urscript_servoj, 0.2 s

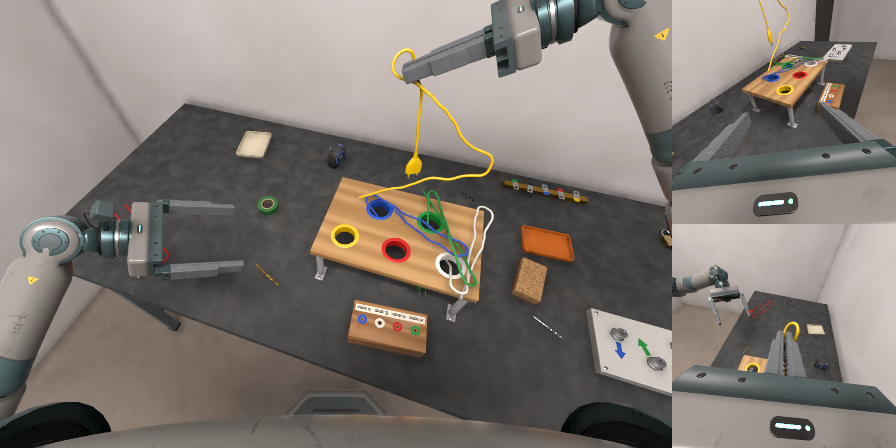R joints 61 45 -33 112 -79 72 -17, 604 -121 493, 23 84 -50, 97 -26 0, 3. L joints -5 41 6 127 -84 69 -47, 451 206 246, 29 -87 -41, -95 -31 0, 128. Torso joints 829. Base. Head 0 54. Camera 127 0 744, 58 0 -82, 0 -100 0
servoj([1.0629, 0.7816, -0.5732, 1.9518, -1.3857, 1.2636, -0.3020]) # right
rq_move(248) # right
servoj([-0.0817, 0.7240, 0.1033, 2.2212, -1.4706, 1.2107, -0.8218]) # left
rq_move(0) # left
set_torso([0.829])
set_base([0.000, 0.000, 0.0000])
set_head([0.0004, 0.9504])

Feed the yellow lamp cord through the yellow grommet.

servoj([1.0890, 0.7092, -0.5839, 1.8593, -1.2496, 1.3648, -0.4812]) # right
rq_move(254) # right
set_head([0.0004, 0.9480])
